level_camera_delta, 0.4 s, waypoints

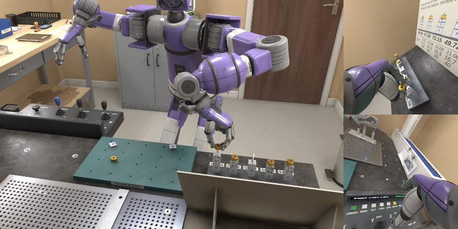R -409 422 1243, 0 100 0, -73 0 -68, 96, tips 15 -12 123, 21 106 124, 4 106 125, -13 107 122. L 139 569 827, 0 100 0, -99 0 15, 14, tips 15 -32 124, 25 -61 125, 6 -60 125, -10 -43 56. Camera 695, -1 48 87, 100 1 0

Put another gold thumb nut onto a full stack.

R499500500 L500510500500500500487t501485495i498508497m500505498r500501500
